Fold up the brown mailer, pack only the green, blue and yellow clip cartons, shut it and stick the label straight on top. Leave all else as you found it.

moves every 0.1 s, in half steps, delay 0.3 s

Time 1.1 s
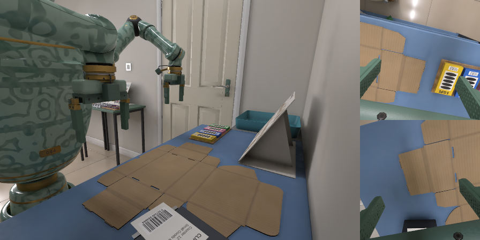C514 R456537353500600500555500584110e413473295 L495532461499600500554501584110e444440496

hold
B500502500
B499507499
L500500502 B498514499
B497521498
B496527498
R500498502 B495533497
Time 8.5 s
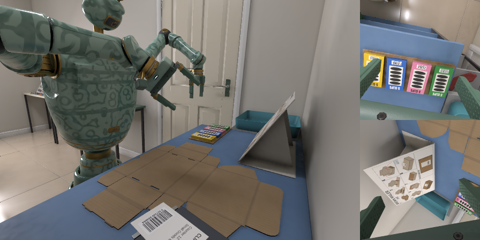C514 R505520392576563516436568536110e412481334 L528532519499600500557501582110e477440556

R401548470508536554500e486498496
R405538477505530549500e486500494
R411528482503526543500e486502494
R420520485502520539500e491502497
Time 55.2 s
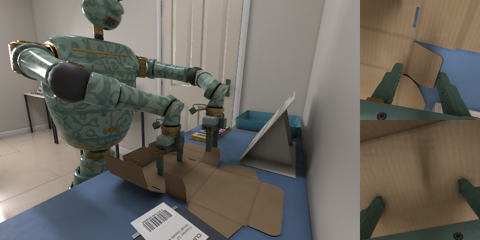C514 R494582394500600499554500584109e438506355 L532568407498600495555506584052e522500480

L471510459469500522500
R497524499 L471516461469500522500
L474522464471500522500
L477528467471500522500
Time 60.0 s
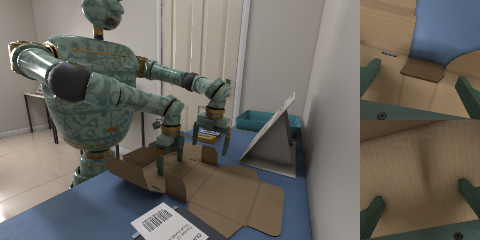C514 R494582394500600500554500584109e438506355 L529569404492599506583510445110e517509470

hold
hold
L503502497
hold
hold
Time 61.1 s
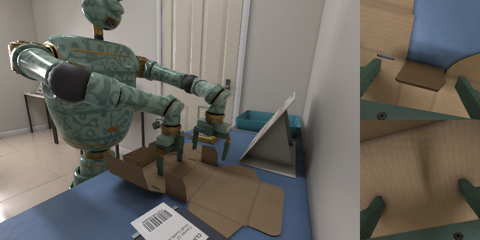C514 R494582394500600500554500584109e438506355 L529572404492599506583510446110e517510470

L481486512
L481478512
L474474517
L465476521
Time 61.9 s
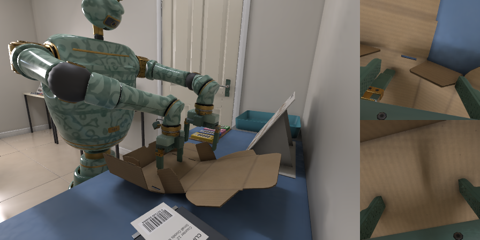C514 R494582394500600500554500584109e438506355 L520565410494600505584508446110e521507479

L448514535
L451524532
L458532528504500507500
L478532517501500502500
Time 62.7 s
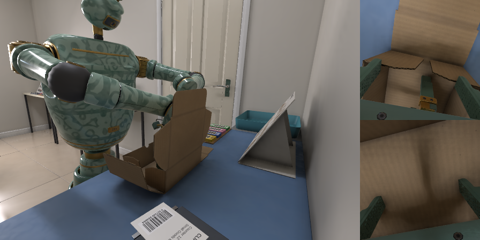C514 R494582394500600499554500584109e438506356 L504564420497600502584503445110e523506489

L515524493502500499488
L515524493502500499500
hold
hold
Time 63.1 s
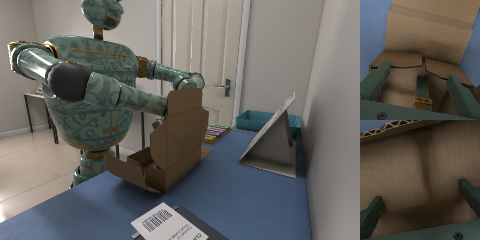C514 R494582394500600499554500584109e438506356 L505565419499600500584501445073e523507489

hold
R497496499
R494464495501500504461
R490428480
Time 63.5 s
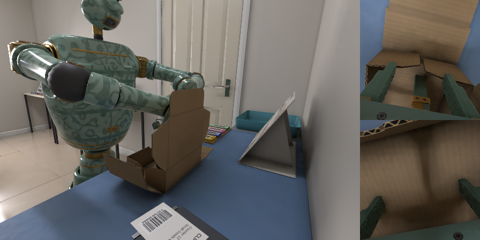C514 R494582394500600499554500584109e438506356 L506565418501600500584499445069e523507489

R480408462500500500460
R472412442503500495482
R468422430505500490476
R465430421507502487500
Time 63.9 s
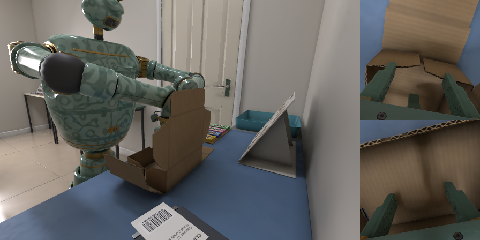C514 R492572392500600500554501584058e437501353 L507565418501600499584499445069e523507489

R461436416507502487488
R456450411508502485500
R451466408509502482500
R448480405509502481500
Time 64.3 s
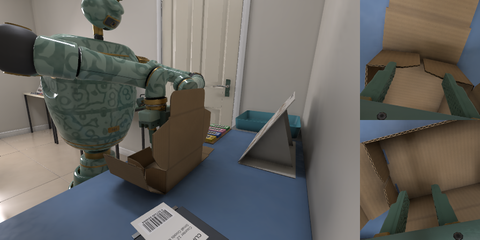C514 R485556378508600503555493583022e424491340 L507565418501600499584499445069e523507489

R446492408508502479500
R444502406506504477500
R444512408501506477500
R445526410496506474500
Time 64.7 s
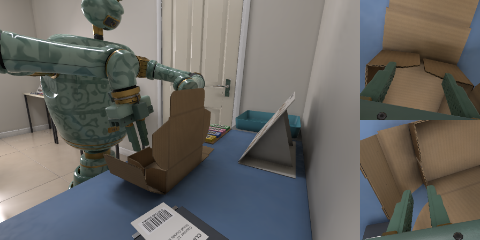C514 R474549359522597509554481582022e399490328 L507565418501600500584499445069e523507489

R452542419494506475500
R468570445497506484500
R488588476504502492500
R508564506517500488500
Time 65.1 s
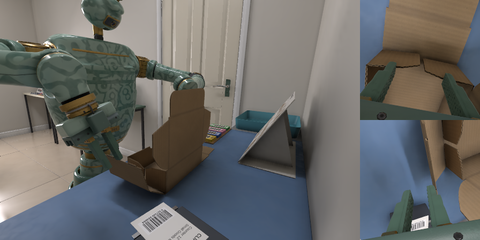C514 R462552340540591507552471580022e372495326 L507565418501600500584499445069e523507489

R517524522528500483506
R525498532531502480500
R532494542533502479517
R542492556531500480500
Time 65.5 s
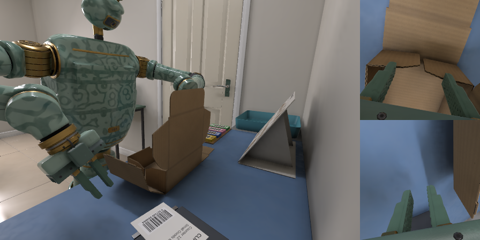C514 R459565337549586513550460577022e364500328 L507565418501600500584499445069e523507489

R549494569526500483531
R550498574515502487500
R548502575503504491508
R547506571494506495500e549512497
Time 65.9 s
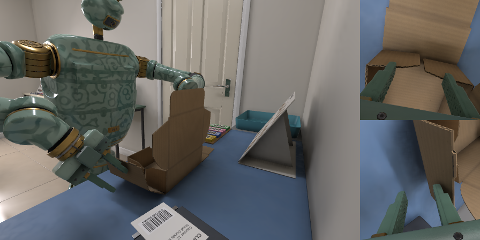C514 R466564347560574530543438566052e364503328 L507565418501600500584499445069e523507489

R543508564488506502500
R534512550479506507500
R525514534470506511495
R517512520464504513500
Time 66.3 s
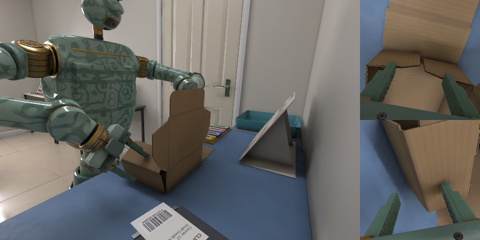C514 R476564362566570529542434563061e372507328 L507565418501600500584499445069e523507489

R512512513462504514500
R508516506462504514500
R504518501460504514496
R503520497460504514500
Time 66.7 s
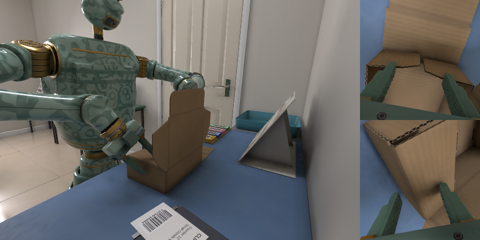C514 R480566369561579511548452574056e383510328 L507565418501600500584499445069e523507489

R503522495462502514496
R500528494466502513500
R498528492469502509491
R495530489473502508500e533510513
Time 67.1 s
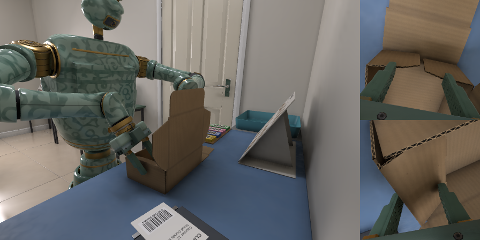C514 R481569369553584487553478582048e395512331 L507565418501600500583499445069e523507489

R504494501508500498500e492496496 L503502497500500500500
hold
hold
L499506503
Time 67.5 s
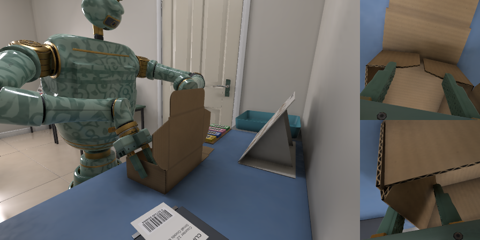C514 R480573369549582471555497584039e404514334 L507565418501600499584499445069e523507489

R501498502
hold
hold
R501502497494498502500 L498512501
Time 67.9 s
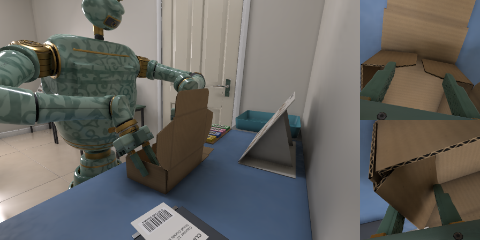C514 R481571369551583478554489583040e401513333 L507565417501600499583499445070e523507489

R504508492487498504500 L498520501
R503514489481498506500 L499522503
R498520488478500505487
R495522485480500502500
R493522483482500502500
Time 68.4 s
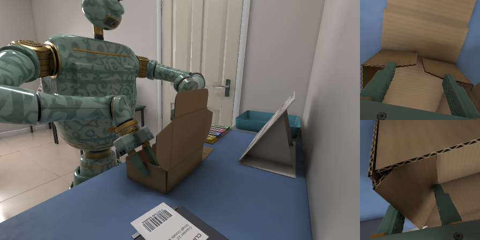C514 R481571368550583475554493584039e403513333 L507565417501600499583498445069e523507489

R490522480481500506500
R490518482480500510506
R491520486484500509500
R495524489
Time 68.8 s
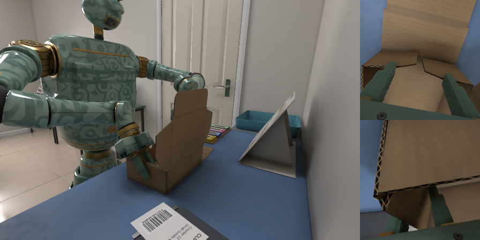C514 R480575366549579464553506584027e405516335 L507565417501600499583498445069e523507489

R495524491
hold
hold
hold
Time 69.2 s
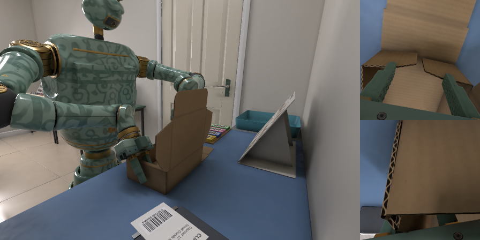C514 R479576365545578456552517584033e408517336 L507565417501600499584498445069e523507489

hold
hold
hold
R500518492
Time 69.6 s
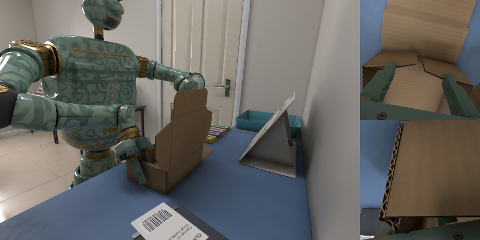C514 R479577365543579456552517583033e408517337 L507565417501600499584498445069e523507489

R500518492497500497467
hold
hold
R497516490495500497500
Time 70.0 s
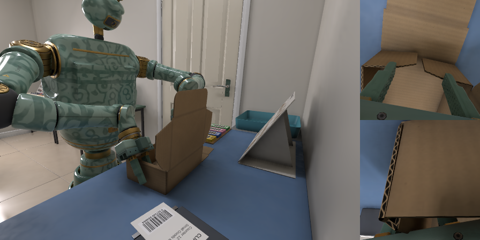C514 R479577365543579456553517583033e408517337 L507565417501600499584498445069e523507489

R496516489
hold
hold
R499516490
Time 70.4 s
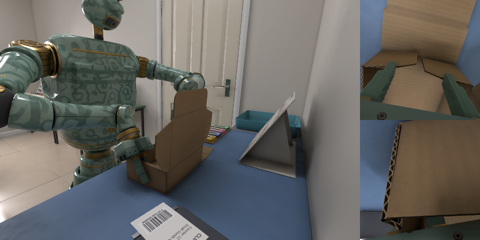C514 R479577365545580460552513584014e407517336 L507565417501600499583498445069e523507489

R499516490486500502510
R500516492486500502505
hold
R500518494
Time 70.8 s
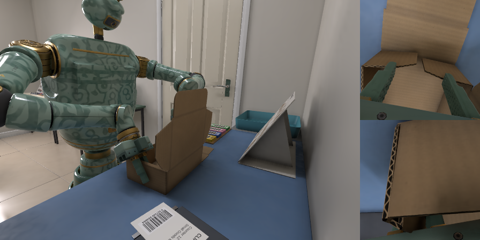C514 R479577365546580461553511584013e406517336 L507565417501600499583498445069e523507489

R500518492494502500514
hold
R500518494
hold
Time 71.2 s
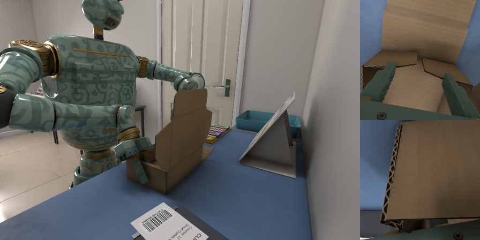C514 R479577365545579458552515584019e407517336 L507565417501600499583499445069e523507489

hold
hold
hold
hold
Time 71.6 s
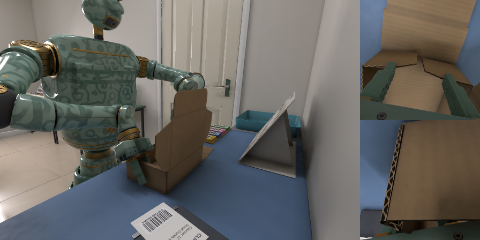C514 R479577364543579457552517584033e408517337 L507565417501600499583499445069e523507489

R503518495
R503520495
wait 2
R501498496500500494500e495496497
R501478496502500493500e491484490
R499468498509496503500
R499468503516488518500
R497472505518484526500
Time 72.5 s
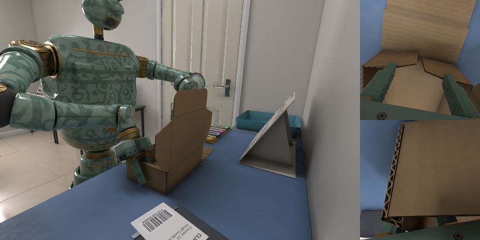C514 R479577364544580458552515584033e408517336 L507565417501600499583499445069e523507489

R497472505517484528500
R495472506520486530500
R497472505520486531500
R497472505520484531500
